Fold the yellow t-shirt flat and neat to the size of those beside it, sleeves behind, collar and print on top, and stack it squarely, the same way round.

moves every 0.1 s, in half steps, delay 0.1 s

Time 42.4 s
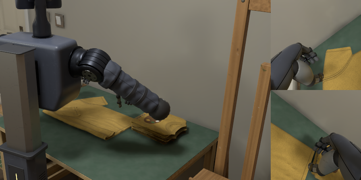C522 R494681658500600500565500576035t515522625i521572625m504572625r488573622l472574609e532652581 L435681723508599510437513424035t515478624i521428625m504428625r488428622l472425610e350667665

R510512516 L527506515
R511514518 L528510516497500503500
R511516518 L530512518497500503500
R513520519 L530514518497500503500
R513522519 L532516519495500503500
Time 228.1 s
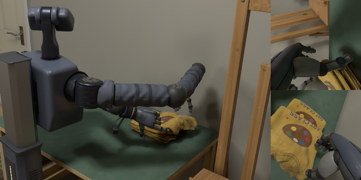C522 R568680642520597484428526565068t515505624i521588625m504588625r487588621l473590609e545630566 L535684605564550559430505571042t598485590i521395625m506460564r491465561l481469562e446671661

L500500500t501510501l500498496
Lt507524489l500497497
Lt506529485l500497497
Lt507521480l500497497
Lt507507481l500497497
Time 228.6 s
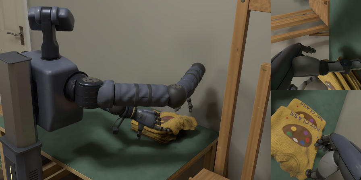C522 R568680642520597484428526565068t515505624i521588625m504588625r487588621l473590609e545630566 L535684605564550559430505571069t606512575i521395625m506460564r490462559l480465557e446671661

Lt509498482l500497497
Lt508495484
Lt506496487
Lt506496482
Lt505494481
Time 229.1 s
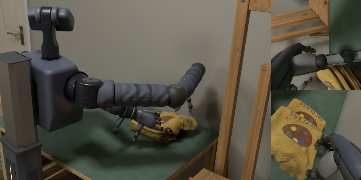C522 R568680642520597484428526565068t515505624i521588625m504588625r487588621l473590609e545630566 L535684605564550559430505571059t619502552i521395625m506460564r490462559l479462554e446671661

Lt504496480
hold
hold
Lt500498499i500496499m500500501
Lt500478511i501491496m500503515r500501505l500501501
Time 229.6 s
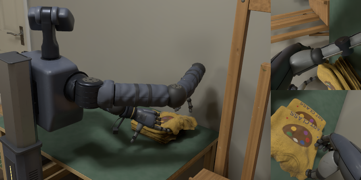C522 R568680642520597484428526565068t515505624i521588625m504588625r487588621l473590609e545630566 L535684605564550559430505571053t623495534i521393624m506460565r490462559l479462554e446671661

Lt487444527i503477487m499480551r499497535l500502515
Lt460420535i505471480m499425558r495456561l494485542
Lt435423529i505473479m499392524r492399537l484442545
Lt444452516i503485486m500413492r494403506l478416515
Lt465479506i501492492m500460481r497442482l486436492
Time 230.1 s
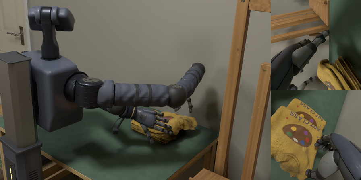C522 R568680642520597484428526565068t515505624i521588625m504588625r487588621l473590609e545630566 L535684605564550559430505571027t564400574i527359600m504357612r483369609l460395600e446671661

Lt487495502i500498498m500492494
Lt498505507i501507507m500523513r500507505l500497497
Lt494511513i502517515m500579510r503550517l504523512
Lt487518516i502528520m501601471r506592493l513564506
Lt478519512i502521514m501574444r507585452l518576473
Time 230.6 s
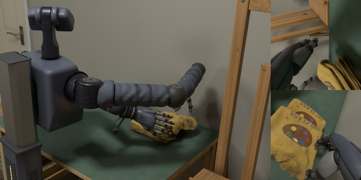C522 R568680642520597484428526565068t515505624i521588625m504588625r487588621l473590609e545630566 L535684605564550559430505571000t551408588i528374613m505433618r488416620l465412604e446671661

Lt483514507i501513507m501528450r502546439l512551452
Lt490507503i500507503r500510464
Lt497502500m500500493r501500491l503500486
Lt499502500m500499495r500500496l501499495
Lt511501497
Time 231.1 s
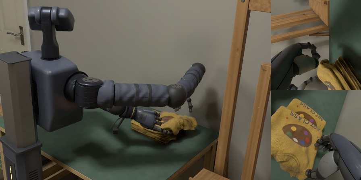C522 R568680642520597484428526565068t515505624i521588625m504588625r487588621l473590609e545630566 L535684605564550559430505571000t534421594i529389621m505460565r490463561l478463556e446671661

Lt509501498
Lt505500499
Lt501500500
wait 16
R492496499t500510500i500490500m500492500r500491500l500492500
R485494499t500514500i500486500m500488500r500488500l500488500
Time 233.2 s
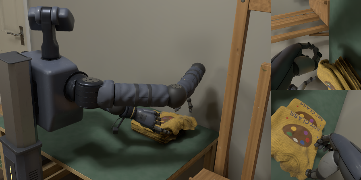C522 R567680642520597484428526565067t515506624i521588625m504588625r487588621l473590609e545630566 L535684605564550559430505571000t542422592i529390621m505460564r490463559l478462554e446671661

R481492500t500513500i500487500m500488500r500488500l500489500
R477492501t500510500i500488500m500488500r500488500l500489500
R473494499t500509500i500490500m500488500r500489500l500489500
R471494499t500508500i500496500m500495500r500495500l500496500
R471494499t500502500i500497500m500495500r500496500l500496500
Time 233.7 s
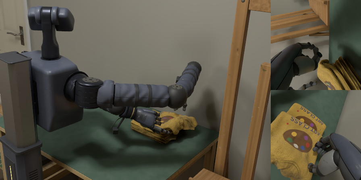C522 R560678642520597484428526565028t515525624i521567625m504568625r487568621l473570609e546629563 L535684605564550559430505571000t542422592i529390621m505460564r490463559l478462554e446671661

R470494501497500501500t500502500m500498500
R468496500t500502500m500499500
R466498499t501513497i500493499m500497499
R467498498t500503500i500499500m500499500
R468498496t501510498i500495499m500496499
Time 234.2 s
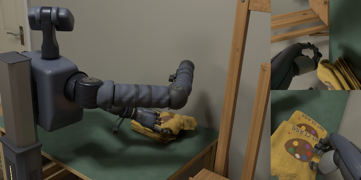C522 R553677642520597483428526564016t515532623i521563625m504565625r487566621l473568609e546630560 L535684605564550559430506571000t542422592i529390621m505460564r490463559l478462554e446671661

R470500494t499495502i500503501m500501501
R470504494
R468508494
R467512491t500497500m500501500
R469518492e501498485
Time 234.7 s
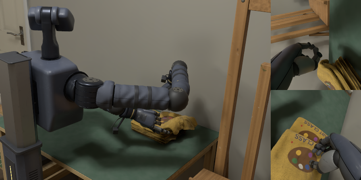C522 R544678640520597483428526564021t515529625i521565626m504565626r487566621l473568609e546631557 L535684605564550559430505571000t542422592i529390621m505460564r490463559l478462554e446671661

R473520493e501498492
R477518494e499510496
R482520496e499508496
R491520497e499508496
R496516499
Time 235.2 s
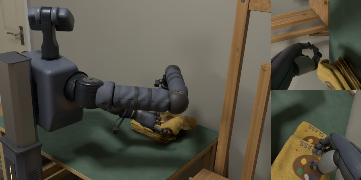C522 R538684639520597483428526564022t515528624i521565626m504566625r487566621l473568609e546632555 L535684605564550559430506571000t542422592i529390621m505460564r490463559l478462554e446671661

R498518499
R497518501
R497516501
R500516500
R500516500
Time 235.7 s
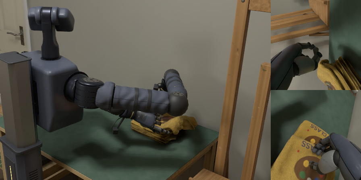C522 R537688639520597483428526564022t515528624i521565626m504566625r487566621l473568609e546634555 L535684605564550559430505571000t542422592i529390621m505460564r490463559l478462554e446671661

R500514500
R500512500
R500512500
R498510499
R498508499
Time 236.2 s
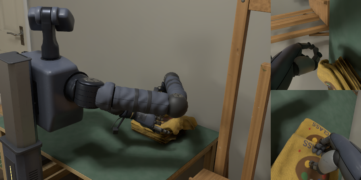C522 R538692639520597483428526564022t515528624i521565626m504566625r487566621l473568609e546636555 L535684605564550559430505571000t542422592i529390621m505460564r490463559l478462554e446671661

R500504500
hold
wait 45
R500502500
R500506500
R500508500
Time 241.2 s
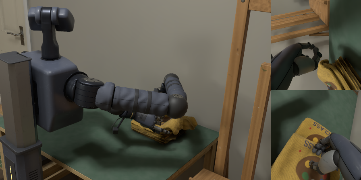C522 R538693639520597483428526564022t515528624i521565626m504566625r487566621l473568609e545636555 L535684605564550559430505571000t542422592i529390621m505460564r490463559l478462554e446671661

R499508502
R497504503
R494502504
R492500506
R492500506
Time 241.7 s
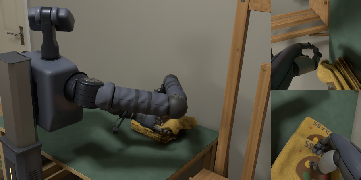C522 R537694639520597483428526564022t515528624i521565626m504566625r487566621l473568609e545637556 L535684605564550559430505571000t542422592i529390621m505460564r490463559l478462554e446671661

R492500506
R492500506i500501500
R494500506
R494500506
R492500506
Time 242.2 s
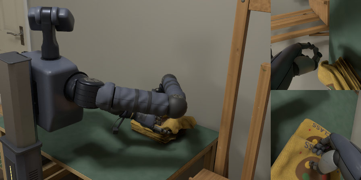C522 R535694641520597483428526564022t515528624i521565625m504565625r487566621l473568609e545637557 L535684605564550559430505571000t542422592i529390621m505460564r490463559l478462554e446671661

R492500506i501502500
R492500506r500501501
R494500506
R494500506
R492500506i500501500r500501500
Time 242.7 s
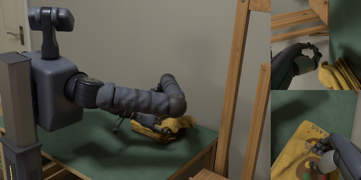C522 R533694642520597483428526564023t515528624i522566625m504565625r487566622l473568609e545637559 L535684605564550559430505571000t542422592i529390621m505460564r490463559l478462554e446671661

R492500506
R494500504
R497500503i499501501
Rr500501500
hold
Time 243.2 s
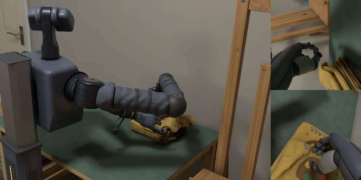C522 R532694643520597483428526564023t515528624i521566626m504565625r488566622l473568609e545637560 L535684605564550559430505571000t542422592i529390621m505460564r490463559l478462554e446671661

Rr500501500
hold
hold
Ri501500500
hold
hold
hold
Ri500500499
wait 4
R503500499i499501501
R506500496
R506500494
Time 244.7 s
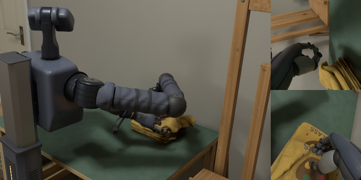C522 R532694643520597483428526564023t515528624i521566625m504565625r488567622l473568609e545637559 L535684605564550559430505571000t542422592i529390621m505460564r490463559l478462554e446671661

R506500494
R506500494r500499500
R506500494i501499500
R506500494e501492496
R508500494
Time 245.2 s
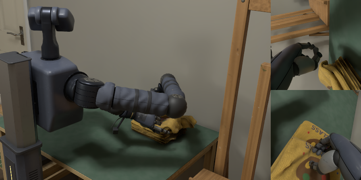C522 R534694641520597483428526564022t515528624i521565626m504566625r488566622l473568609e545637558 L535684605564550559430506571000t542422592i529390621m505460564r490463559l478462554e446671661

R508500494
R506502494
R506500494
R506500494
R508500494
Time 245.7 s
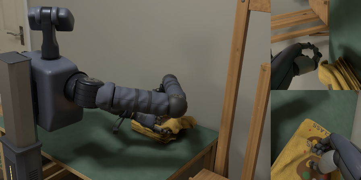C522 R536694639520597483428526564022t515528624i521565626m504566625r488566622l473568609e545636556 L535684605564550559430505571000t542422592i529390621m505460564r490463559l478462554e446671661

R508500494
R506500494
R506500494
R506500494
R508500496
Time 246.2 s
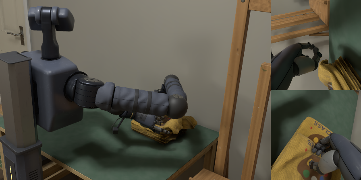C522 R538694638520597483428526564022t515528624i521565626m504566625r488566622l473568609e545636554 L535684605564550559430505571000t542422592i529390621m505460564r490463559l478462554e446671661

R505494497
R501488498
R500486500
R500486500
R499484502
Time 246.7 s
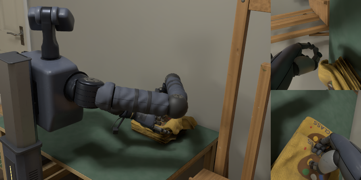C522 R539692637520597483428526564022t515528624i521565626m504566625r488566622l473568609e546635554 L535684605564550559430505571000t542422592i529390621m505460564r490463559l478462554e446671661

R499482504
R498482506
R498482506
R499482504
R499482504
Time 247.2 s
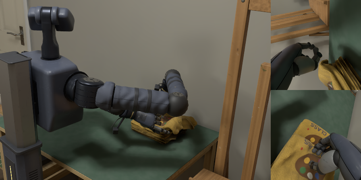C522 R539686639520597483428526564022t515528624i521565626m504566625r488566622l473568609e546634555 L535684605564550559430505571000t542422592i529390621m505460564r490463559l478462554e446671661

R499488502
hold
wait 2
Lt502506507i499501501m500501504r500500501
Lt501529524i496502502m500499523r500504511l501503505
Lt492558533i494504503m499474553r499493542l502502527
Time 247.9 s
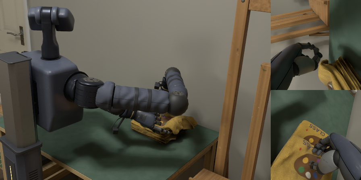C522 R539685639520597483428526564022t515528624i521565626m504566625r488566622l473568609e546633555 L535684605564550559430505571000t544438609i526390622m505462579r490466566l479465558e446671661

Lt478573524i494504502m499441554r497459561l498479550
Lt474563507i496503501m499443534r496434548l491441545
Lt482538497m500463508r497438520l493432519
Lt490517496m500481500r502471501l498459499
Lr501487498l501487495
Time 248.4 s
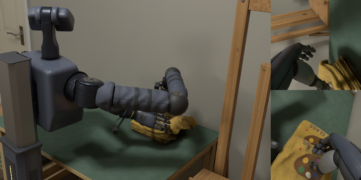C522 R539685639520597483428526564022t515528624i521565626m504566625r488566622l473568609e546633555 L535684605564550559430505571096t516511623i521394624m504397626r487399623l472401605e446671661

Rt500499500i500501500m500501500r500501500l500501500 Lt498500500i500502501m500499500r501497499l500496498
R501500504t500491500i500509500m500509500r500509500l500509500 L497498503498500499500t499486502i500514502m500511500r500506499l500506503
R500498506499498497500 L492494506496502501500t500483502i500516502r500510499l500505503
R499496508497498497500r500507500 L487492508493504502500i500512500m500512500r500510499l501508504
R500494513497500497500 L485490512491504503500t500491499i500509499m500512499r500511500l500511502
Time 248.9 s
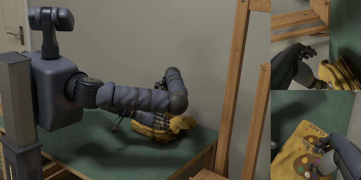C522 R539685640521596482428527564039t515520624i521574626m504574625r488574622l472576609e546633557 L533683606564552557431507572073t515496625i521410626m504407626r488405621l473407608e445671663

R499494515496500494500 L483488513489504503500t500491500i500509500m500512500r500513500l500512501e488496530
R499496515496500494500 L482488515487506502500t500489500i500511500m500512500r500512500l500512500e489488539
R499496515496500494500 L480486516484506503500t500498500i500501500m499500500r500507500l500502500e490482543
R501494515496498494500 L478486516484506503500t500487498i500506499m500502499r500505500l500501500e486482544
R501494517496498494500 L478488516484508503500t500499500i500505500m500505500r500504500l500503500e476500534
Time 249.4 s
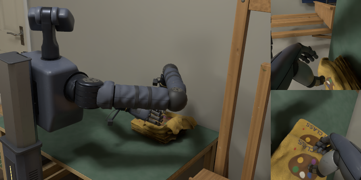C522 R539684644526594479429534562040t515519624i521574626m504575625r488575622l472577609e546631563 L528680609566560546435515574052t515485624i521419625m504418625r488420621l472419609e441668673

R498494518494500494500 L477488520484508505500t500497500i500505500m500505500r500504500l500504500e467514529
R498494518494500494500 L476488522482508504500t500500501i500503500m500504500
R500494519494498492500 L479488520482510504500t501487498i500506499
R498496518494498492500 L479492520482510504500t502473494i499513498m500506499
R496498518494500492500 L478492522480508504500t500502500i500499500m500501500
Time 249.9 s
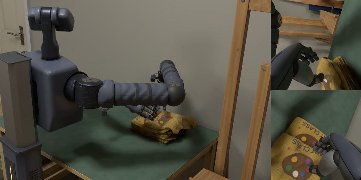C522 R539682649532591474431542559040t515519624i521574626m504575625r488575622l472577609e544629571 L522677614566569529440526576027t516470623i521431624m504425625r488424622l472423609e432670683

R497498516494500492500 L479494520479508506500
R497498516494498494500e494488525 L480494521479510506500m500498501
R496500513494498494500e494490525 L480494521478510503500
R496502513496500494500e494492523 L483496520477510505500
R495502515497500497500 L484500518477508505500
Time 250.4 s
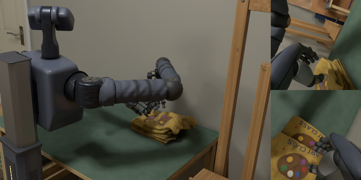C522 R538682653538587469434550556040t515519624i521574626m504575625r488575622l472577609e543627578 L516676619564576505446540574041t515481624i521426625m504425625r488424622l472423609e422669692

R495498515497500497500 L487498521478506503500
R496500513497500497500 L487502521478504503500
R496500513497500495500 L490504524479502506500
R496502511496500494500 L494506525479504506500
R494502511 L498508527480504504500
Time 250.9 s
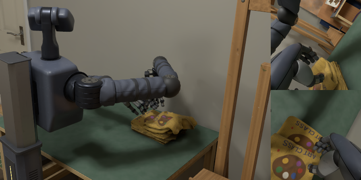C522 R537682656541584466436554555040t515519624i521574626m504575625r488575622l472577609e541626584 L513676624562578489447552567041t515481624i521426625m504425625r488424622l472423609e413667698

R494502511497498497500 L499510527480502504500
R494502511497498497500 L499510527480502504500
R495504509497500497500 L501510528480502504500
R495504509497500497500 L504512527480504504500
R495504509497500497500 L503512522482506504500e500448525
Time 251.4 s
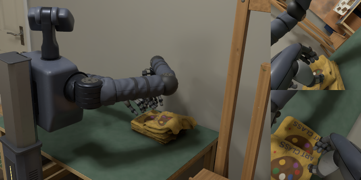C522 R536683659544582464437557552040t515519624i521574626m504575625r488575622l472577609e539626588 L513679631558576472447562558041t515481624i521426625m504425625r488424622l472423609e408660704

R498504506497500497500 L505510523484504503500
R496502505497500497500 L509510524486500504500e496488507
R494502504 L510512527486498504500e485538487
R494504504499500497500 L506512521487500502500e479566474
R496504505499500497500 L503510518489502503500
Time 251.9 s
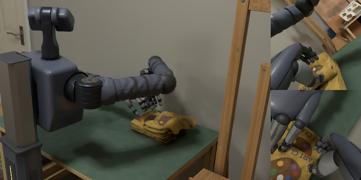C522 R535684661546580462438560551040t515519624i521574626m504575625r488575622l472577609e537626591 L515682637556573461446568549041t515481624i521426625m504425625r488424622l472423609e405662704

R497502503499498497500 L503510516489502503500
R497502503499498497500 L506508513491502501500
R497502501 L504506508494502500500
hold
L500502500
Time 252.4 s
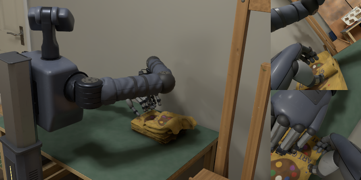C522 R534684661548579461439561550040t515519624i521574626m504575625r488575622l472577609e537626593 L516684640554571455446571545041t515481624i521426625m504425625r488424622l472423609e403670699

R500500500
hold
R500502500t500501500i500499500r500495500l500495500 Lt500495500i500504500m500505500r500505500l500505500
R501504498t501511498i499494499m500497499 L503504499
R501506496498502499500t500503500i500497500m500497500r500498500l500499500 L503508497i500504500
R503508497t501508499i500495499m500497500r500499500l500499500 L504508495t500493499i500503500r500502500
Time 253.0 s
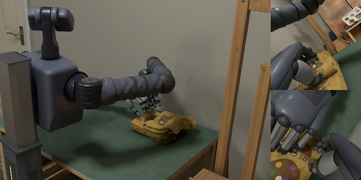C522 R535685661548579461439562550031t515526623i521570625m504572625r488571622l472573609e537626592 L516685640554571455446571545032t515477624i521429625m504430625r488429621l472428609e404671699

R503510497500500500500t502520494i500489497m500494498 L506510496t500499500i500501500
R504512495t500501500i500498500m500499500 L506512494
R504512493t499493502i500503501m500499501 L506512494
R504512493 L508512494
R504512495 L508512494
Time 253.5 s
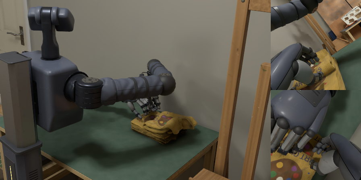C522 R536689659548579461439562550029t515525624i521569625m504569626r488570622l472572609e537628591 L518688638554571455446571545030t515475624i521430625m504430625r488430621l472428609e405673696

R506512496500502500500 L508512494
R506510494 L508512494500498500500
R506510494 L507510492
R506510494 L507510492
R506510494 L506510494
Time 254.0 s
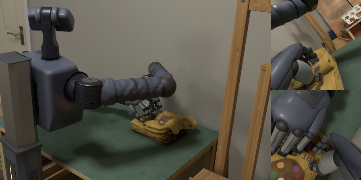C522 R537691658547579460440562550030t515525624i521569625m504569626r488570622l472572609e538630590 L520691636555571455445571545030t515475624i521430625m504430625r488430621l472428609e407675694

R506510496 L506508496
R506508496 L506506496
R506506496m500501499 L503506497
R503506497 L503504497
R503504499
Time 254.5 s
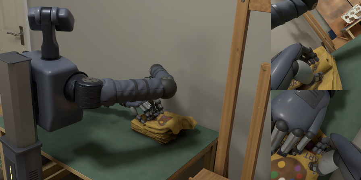C522 R539693657547579460440562551030t515524624i521569625m504569625r488570622l472572609e538631589 L522693635555571455445571545030t515475624i521430625m504430625r488430621l472428609e408677692

R503502499 L503502499
Rm500501501 Lt499501500
L500500500
Ri500501501
L500500500t500501500
R503502497 L503502497
R506502494 L506502496
